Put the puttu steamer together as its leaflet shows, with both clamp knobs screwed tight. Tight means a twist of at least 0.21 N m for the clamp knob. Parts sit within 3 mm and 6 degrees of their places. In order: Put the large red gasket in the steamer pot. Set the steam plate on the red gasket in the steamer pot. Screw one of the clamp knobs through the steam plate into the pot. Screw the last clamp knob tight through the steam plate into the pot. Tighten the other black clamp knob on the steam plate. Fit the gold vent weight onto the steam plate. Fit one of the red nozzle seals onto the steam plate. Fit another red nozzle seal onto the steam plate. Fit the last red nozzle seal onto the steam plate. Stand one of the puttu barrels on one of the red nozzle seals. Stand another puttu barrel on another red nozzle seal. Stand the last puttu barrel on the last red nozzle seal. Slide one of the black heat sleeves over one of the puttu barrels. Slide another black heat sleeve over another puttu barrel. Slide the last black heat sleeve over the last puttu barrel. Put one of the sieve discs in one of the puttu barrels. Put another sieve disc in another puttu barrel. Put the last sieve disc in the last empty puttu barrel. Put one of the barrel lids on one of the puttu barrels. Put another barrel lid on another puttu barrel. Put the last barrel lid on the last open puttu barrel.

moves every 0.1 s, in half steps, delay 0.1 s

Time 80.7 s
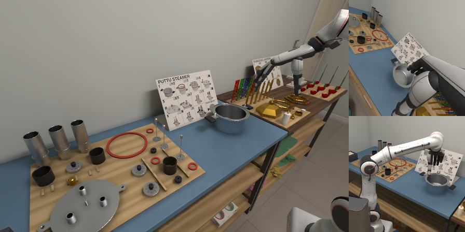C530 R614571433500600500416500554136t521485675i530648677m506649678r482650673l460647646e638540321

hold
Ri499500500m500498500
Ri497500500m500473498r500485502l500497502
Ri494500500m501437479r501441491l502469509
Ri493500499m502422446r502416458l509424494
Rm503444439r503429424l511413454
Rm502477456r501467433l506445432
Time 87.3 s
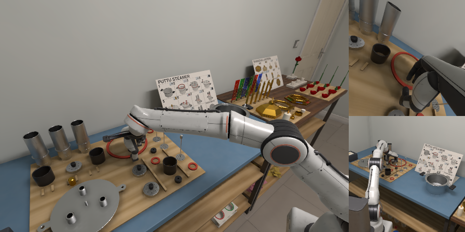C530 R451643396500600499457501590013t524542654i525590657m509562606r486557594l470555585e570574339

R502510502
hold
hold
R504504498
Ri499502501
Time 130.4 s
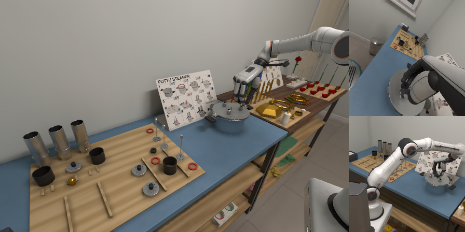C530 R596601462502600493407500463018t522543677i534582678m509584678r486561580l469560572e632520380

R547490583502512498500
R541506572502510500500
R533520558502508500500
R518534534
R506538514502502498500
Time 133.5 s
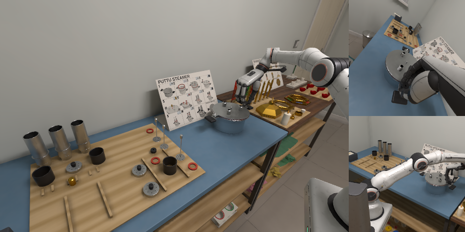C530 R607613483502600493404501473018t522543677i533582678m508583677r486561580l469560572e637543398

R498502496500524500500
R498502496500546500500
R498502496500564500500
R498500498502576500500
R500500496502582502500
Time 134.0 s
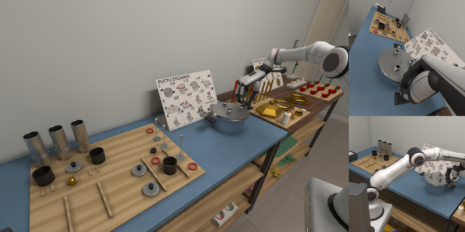C530 R607613483501600492400501504018t521543677i533581678m509583677r486561580l469560572e638531390

R500500496504584502500
R500502496504584500500
R502502496504582500500
R502502496502572500500
R500502496502562498500
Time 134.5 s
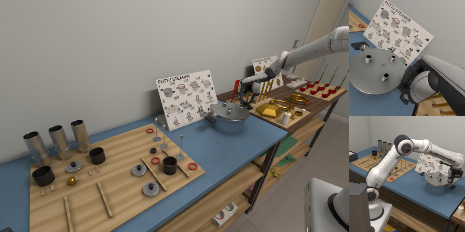C530 R607613483494600494432501573018t520543677i533581678m509584677r486561580l469560572e637511370

R500502494502556498500t504514497m500493498
R500502494502548498500
R500502494502540496500
R500502494500536496500
R500502496500534498500
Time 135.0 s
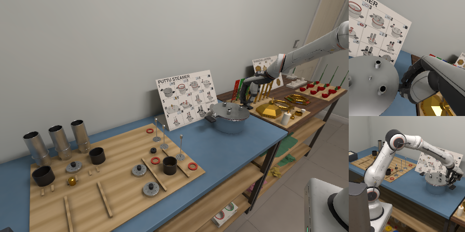C530 R607613483492600498476501597018t522544677i533582678m509584678r486561580l469560572e634505360

R500502496500532498500
R500502494500532498500
R500502494500532498500
R500502494500534498500
R500502494498540498500
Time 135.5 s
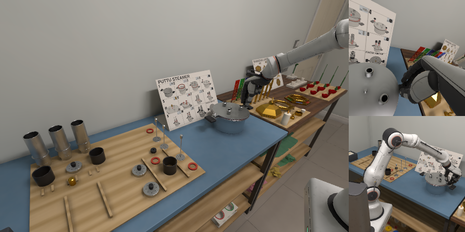C530 R608613483492600500507500600018t522544677i534582679m509584678r486561580l469560572e631504358

R500504494498548498500
R500502494500554498500
R500502494500566498500
R500502494498580498500
R500502496498588498500
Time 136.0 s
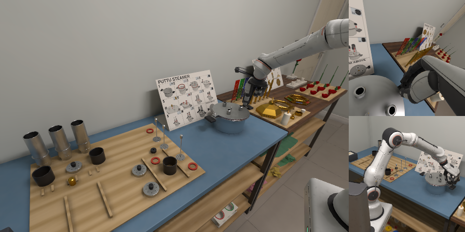C530 R608613483493600504553501585018t523544677i534582679m509584678r486561580l469560572e626505359

R500502496498592498500
R500502494498588498500
R498502494498586498500
R498502494496584500500
R498502496496578500500t500514496i499492497
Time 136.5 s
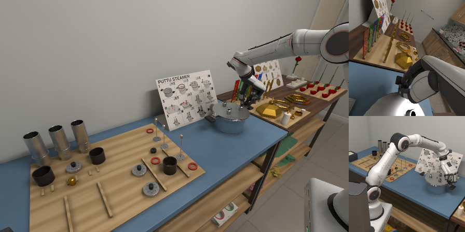C530 R608613483498600508598501518018t523544677i534582679m509584678r486561580l469560572e615518375

R498502496498574500500
R498500496498566500500
R498500496498554500500
R498502496498528502500
R498500496500508502500
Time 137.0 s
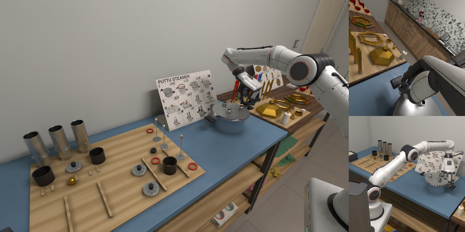C530 R608613483504600507589500454018t522544677i534581678m509584678r486561580l469560572e610542392

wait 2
R498500496t501509498i499495498m500495498
Rt500503499i500499499m500499499
Rt500499500i500501500m500501500
Rt500499500i500501500m500501500
Rt500498500i500502500m500502500
Rt500497500i500502500m500502500
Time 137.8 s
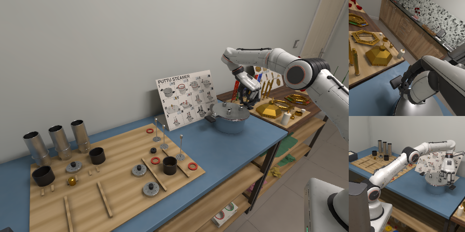C530 R608614483503600507587501451021t522542677i535584678m509586678r486561580l469560572e610543393

Rt500494500i500508500m500507500r500499502l500499502
Rt500494500i500513500m500509500r500496505l501497504
Rt499498500i499510500m500507500r500497509l501497508
Ri499504500r500499505l501499505
R500498496498494500500r500500503l500499503
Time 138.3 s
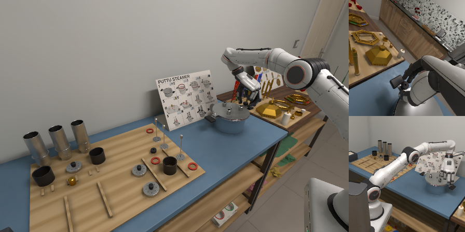C530 R608614483503600507587501451038t522536677i534596678m509595678r486557587l469556578e610543393

R498496498492468502500r500500503l500500502
R498494498488442504500
R500492496492430502500r500500503l501500502
R498494496498428500500r500500503l501500502
R498496496502426500500r500500503l501500502
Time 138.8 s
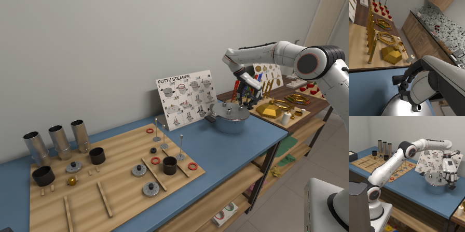C530 R608614482500600499600500493037t521537677i534595678m509595678r486558591l469556582e611533386

R500496496502422500500l500500502
R500494494502418502500
R500494494502414502500l501499501
R502496496504412502500r500499501l501499501
R502496496504416502500
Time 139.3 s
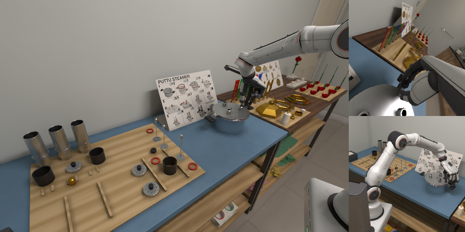C530 R607614482500600498576501565037t521537677i534595678m509595678r486558593l470556584e618513369

R502496496502424502500
R502496496502430502500
R502496496502438502500
R502494498504448502500
R502494500502458502500
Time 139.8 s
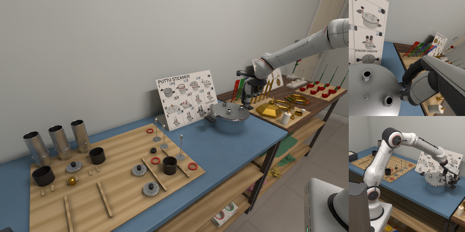C530 R607614481501600498519501598037t521537677i534595678m509595678r486557594l470555585e627505358

R502496500502462502500
R504498500502464504500
R504498498500466504500
R502496498500466502500
R502496498500466502500
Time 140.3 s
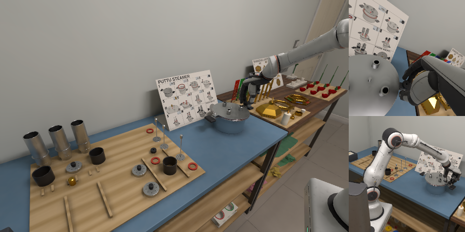C530 R608614482500600499484501599037t521537677i534595678m509595678r486557594l470555585e631504358

R502498500500466502500
R502498500500462502500
R500498500500456502500
R500496500500454502500
R500498500500450502500
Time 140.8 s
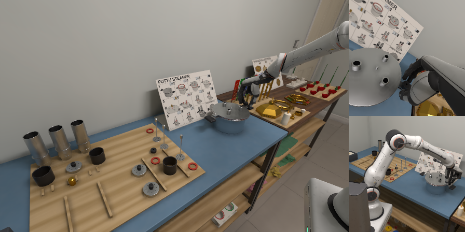C530 R608614482501600499449501586037t521537677i534595678m509595678r486557594l470555585e634506361

R500496500500442504500
R500498500500436504500
R502498500500430502500
R502498500498422502500
R500498500496416502500
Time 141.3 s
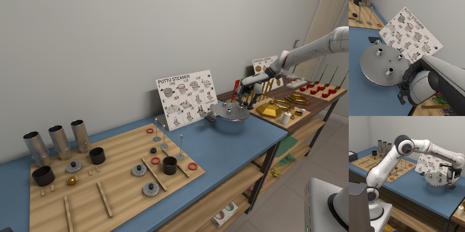C530 R608613482501600501409501542037t521537677i534595678m509595678r486557594l470555585e638513373

R500500500496420500500
R500500498496426500500
R500498498496430500500
R500498498496442500500
R498500498496450500500
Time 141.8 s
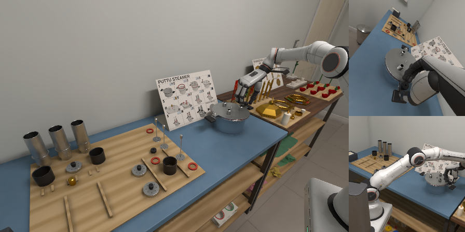C530 R608613483501600501404501472037t521537677i534595678m509595678r486557594l470555585e638533392

R500500498496458500500
R500500498496476498500
hold
hold
R500498494500500500500
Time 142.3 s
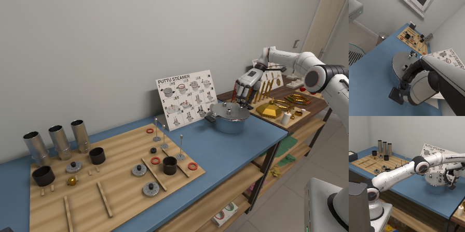C530 R608613483501600500414500449037t521537677i534595678m509595678r486557594l470555585e636550401

hold
R500498496
Rt500505500i500496500m500497500
Rt500507500i500495500m500495500
Ri500494500m500495500
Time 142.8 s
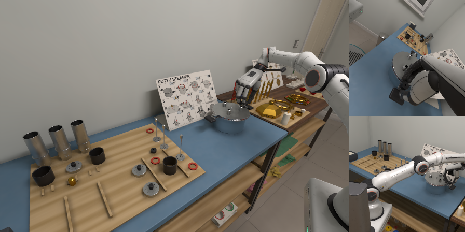C530 R608614483501600500414500449033t521540677i534593678m509594678r486557594l470555585e636550401

Rt500506500i500494500m500495500
Rt500502499i500498500m500499500
Rt501509498i499497499m500497499r500501498l500501499
R500498496500504500500t502516495i499495498m499495497r500500496l501500496
R500498496500520500500t502520494i499493497m499493497r500500496l501501496
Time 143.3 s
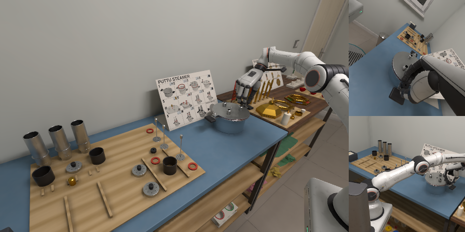C530 R608614483501600500414501449022t521544677i533587678m509588677r486557593l470556584e636550401

R498496496500538500500r500500496l501501496
R498496494500552502500t502520494i499492498m500494498r500500496l501501496
R498496494502562502500t503521494i499491498m500494498r500500496
R498496494502570502500t503521493m500494498r500501496l500501497
R498496494504576502500t503520494i498492497r500501496l500501497
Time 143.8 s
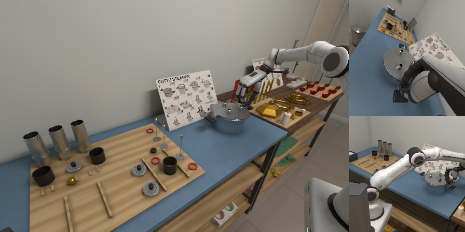C530 R608614483501600498400501491018t520547676i534586677m509586676r486557587l470557578e638533392

R498496494504580502500t503518495i498494498m500496499r500501496l500501497
R498496494504584500500t503516495i499495498r500501496l500501497
R498496494504586500500t503515496m500497499l500501497
R498496494504580500500t503514496r499502498
R498496494504572500500r499502498l500501499
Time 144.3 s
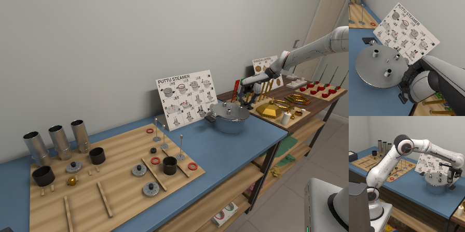C530 R608614482500600498422501563018t520547676i534586677m509587677r486558581l469559573e638512372

R498498496502562498500t503513497
R498498496502554498500
R498498496502546498500
R498498496502540498500
R498498496502536498500t503511496r500501499
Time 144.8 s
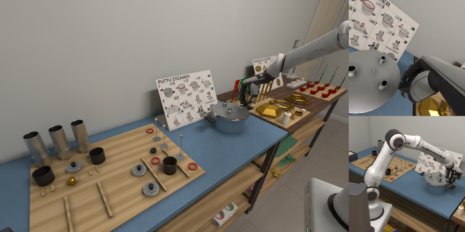C530 R608614482499600499465501594018t521548676i534587677m509587677r486560580l469560572e634505361

R498498496502532498500t503511497
R498498496500532498500t502510497i498494499
R498498496500532498500t502511497i498493498
R498498496500534498500t502512496m500495498
R498498496500536498500
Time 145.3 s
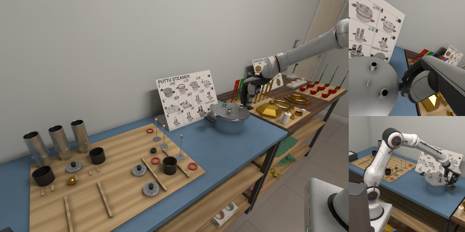C530 R608614482499600499496501600019t521548676i533588678m509587677r486561579l469560572e631504358

R498498496500542498500t502512497
R500498496500548498500t503513496i499492497m500494498
R498498498500560498500t503514496i499491497
R498498498500570498500
R498496500500580498500t502514496m500494498
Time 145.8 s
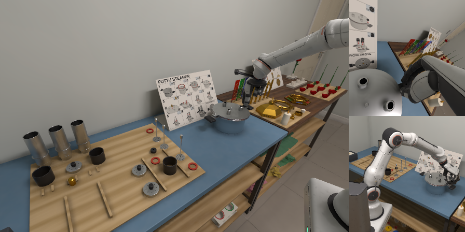C530 R608614482498600500542501591018t522548676i534587677m509587677r486561579l469560572e626505359

R498496500500586498500
R498496500498588498500
R500496500498588498500
R500496500498586498500
R500496500498580498500
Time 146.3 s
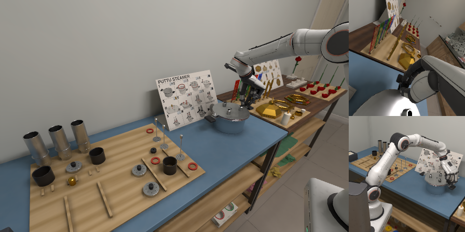C530 R607614482499600501595501531018t522548676i534587677m509586677r486561579l469560572e616516372

R500496500498576498500t501513496i498492498m500495498
R500496500498568500500
R500496500498562500500t501512496
R502496500498552500500m500495498
R500496498500544500500t501512497
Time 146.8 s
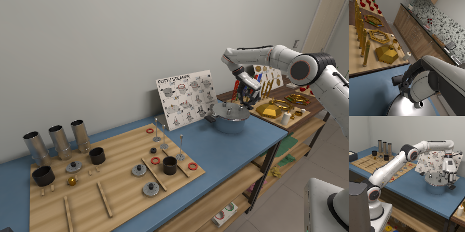C530 R607614483501600500594500467018t522548676i534587678m509587677r486561579l469560572e610539390

R500496498500530502500
hold
hold
R500496496500500500500t501511497i499493498m500496499
Rt501510497
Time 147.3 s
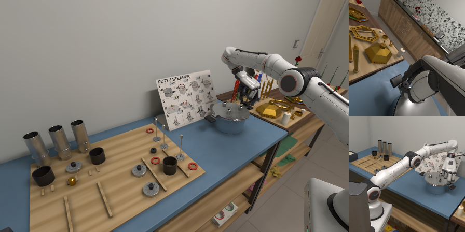C530 R607614483500600500587500451018t522547676i534587678m509587677r486561579l469560572e610552397

Rt501509498i499494498m500497499
Rt500504499i499497499m500498499
Rt499500500i499500500m500500499
Rt500499500i500501500m500501500
Rt500498500i500502500m500502500
Rt500498500i500502500m500502500
Rt500497500i500503500m500503500
Rt500493500i500506500m500506500r500497504l500499502
Ri500504500m500505501r500497509l501497507
Rr500498506l501498505
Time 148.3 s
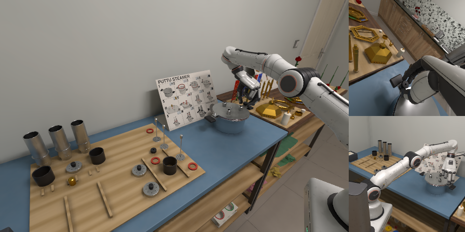C530 R607613483500600500587500451029t521542677i534593678m509592677r486560580l469559573e610553397

Rr500499504l501498508
R502498496500490500500r500500503l501499506
R502496494500474500500l501499506
R500494492502464500500r500500503l500500502
R500494494502460500500r500500503l500500501
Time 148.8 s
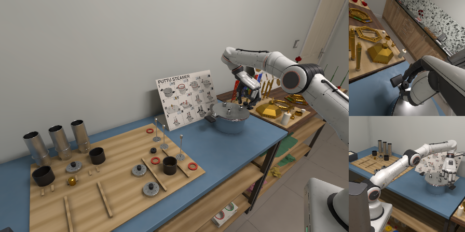C530 R607614483500600499591500459036t521538677i534595678m509595678r486557589l470556583e610546394

R500496496502450500500r500500503
R500496496502438500500r500500503
R500496494502432500500
R500496494502424500500
R500496496502418500500
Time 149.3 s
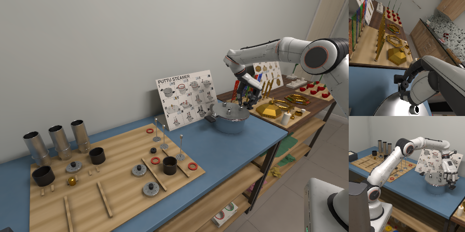C530 R607614482500600499600500509036t521538677i534595678m509595678r486557593l469556584e612525381

R502494496502414500500
R502494496502412500500
R502496494502414502500
R502496494504422502500
R504496496504430502500
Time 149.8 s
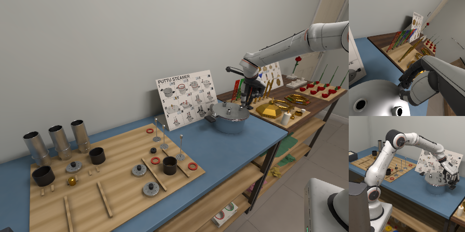C530 R607614482500600498562501578036t521538677i534595678m509595678r486557594l469556584e622508363

R502496498502434502500
R504496498502444502500
R504494498502456502500
R502496498502460502500
R504498500500462502500
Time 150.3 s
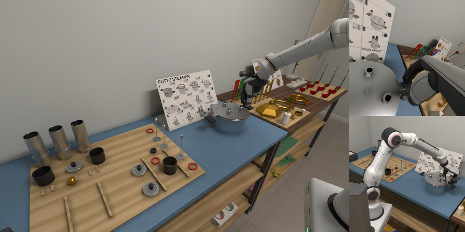C530 R607614481501600499510501600036t521538677i534595678m509595678r486557594l469556584e629504357

R504498500500464502500
R504496498500466502500
R502498498502466502500
R502498500500464502500
R502498500500464502500
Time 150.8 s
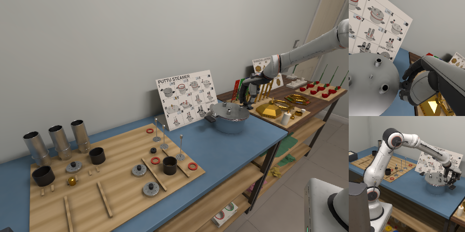C530 R607614481501600499475501597036t521538677i534595678m509595678r486557594l469556584e632504358

R502498500500460502500
R502498498500456502500
R500496500500452502500
R502498500500444502500
R502498500500438502500
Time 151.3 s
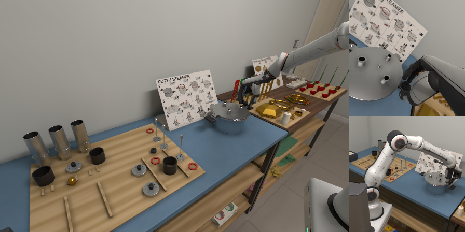C530 R608614482501600500440501580036t521538677i534595678m509595678r486557594l469556584e635507364

R502498500498432502500
R500498500498424502500
R502500500498418502500
R502500500496418502500
R500500500496422502500
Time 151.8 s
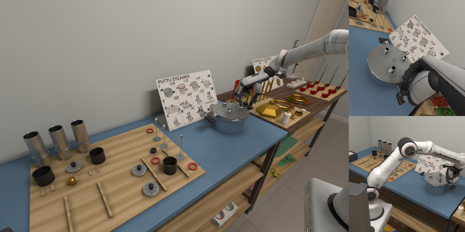C530 R608613482501600501403501524036t521538677i534595678m509595678r486557594l469556584e639519379

R500500500496428500500
R500498498496436500500
R500500498496448500500
R500500498496454498500
R500500496498470498500
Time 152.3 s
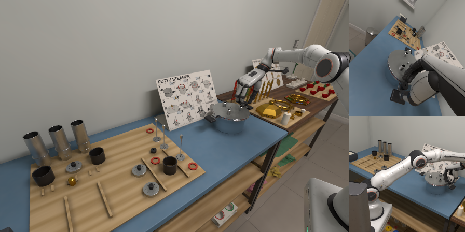C530 R608613483500600501408500462036t521538677i534595678m509595678r486557594l469556584e637541396

R500502496498488498500
hold
R500500496
Rt500502500i500498500m500498500
Rt500505500i500495500m500495500
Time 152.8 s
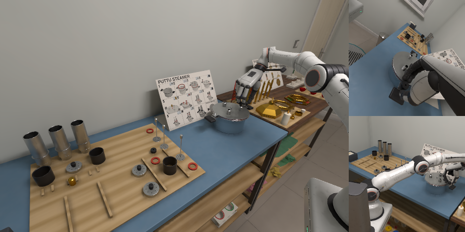C530 R608614483501600500414501449036t521538677i534595678m509595678r486557594l469556584e636550400

Rt500505500i500495500m500495500
Rt500505500i500495500m500495500
Rt500504500i500495500m500495500
Rt500501500i500499500m500499500
Rt501509497i499496498m499496498r500500498l501500498
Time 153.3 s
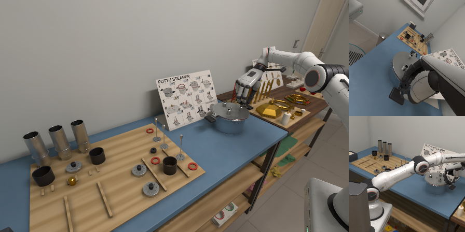C530 R608614483501600500414501449023t521544677i534588678m509588678r486557594l469556584e635550401

Rt501514496i499495498m499495497r500500496l501501496
R500498496500502500500t501515495m500494497r500500496
R498496496500516502500t502519494i499493498m500493497r500500496l501501496
R498496496500534502500t502521493i499492497m500492497r500500496l501501497
R498496494500546500500t502522493i499491497m499491497r500500496l501501497
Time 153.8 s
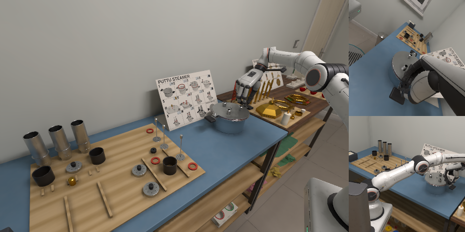C530 R608614483501600500412500453018t521547676i533585677m509586676r486557589l470557580e636547400

R498496494502558500500r500501496l500501497
R500496494502568502500i498493498m500492497r500501496l500500497
R500496494502574502500t503520493m500493497r499501496l500501497
R500496494504578502500t504519494i499494498m500494497r499501496l500501497
R498496494504582500500t504518495m500494498
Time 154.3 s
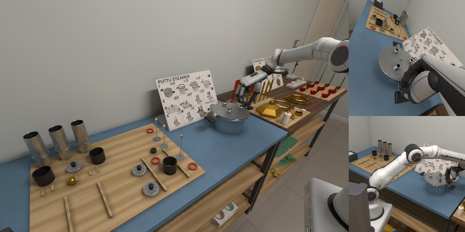C530 R608614483501600498400501508017t520547676i533584677m508585677r486558583l470558575e639525386

R498496494504586500500t504517495i499494498r500502498l500501498
R498496494504582500500
R498496494504576500500t504516495r500502499
R498498494504566498500
R498498494502556498500t504515496
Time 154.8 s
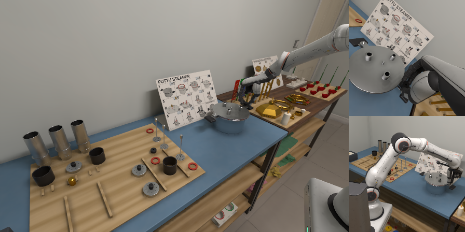C530 R608614482499600498434501575017t521547676i533585677m509586677r486560580l469560572e636509367

R498498494502548498500r499501499
R498498494502542498500t503514496
R498498494502536498500
R498498496500534498500
R498498496500532498500
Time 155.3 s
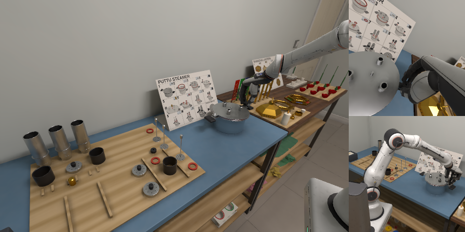C530 R608614482499600499473500596017t521548676i534586677m509586677r485561579l469560572e633504359

R498498496500532498500t503512496i499494498m500494497
R498498496500532498500
R498498496500534498500t503512497
R498498496500540498500t503514496i498492498m500493497
R498498496500546498500t503516495m500492497
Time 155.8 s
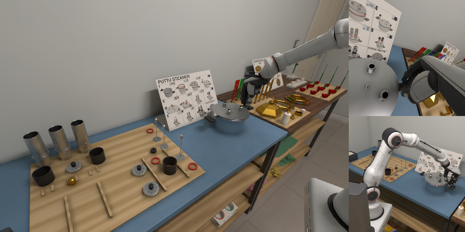C530 R608614482499600499504501600017t522548675i534586677m509586677r485561579l469560572e630504357

R498498498500556498500
R498498498500566498500t502514495
R498498498500576498500t502514496
R498498500500586498500t502513496m500493497
R498498500498588498500
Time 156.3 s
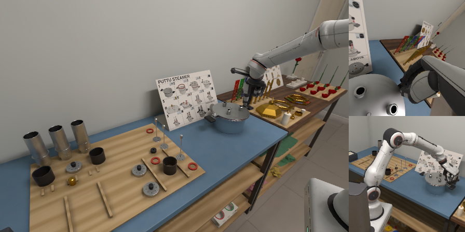C530 R607614482498600500557501582017t522548675i533586677m509586677r485561579l469560572e623507362

R498498500498588498500i499493498m500494498
R498496500498586498500t502513497
R498496500498582498500
R500498500498578498500t502512497
R502496500498570500500t502510497i498494498m500494498
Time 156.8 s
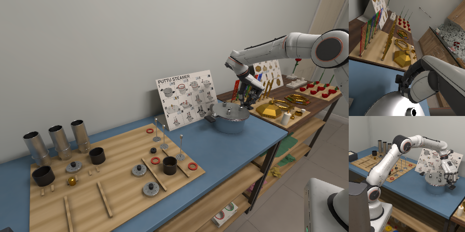C530 R607614482499600501599500514017t522548676i534586677m509586677r485561579l469560572e613523379

R502496500498564500500t502508498i499495499m500496499
R502498500498554500500t502506498
R500496500498544500500i499496498m500497498
R500498498500536500500t502505499i499497499m500497499
R500498498500520502500t501504499
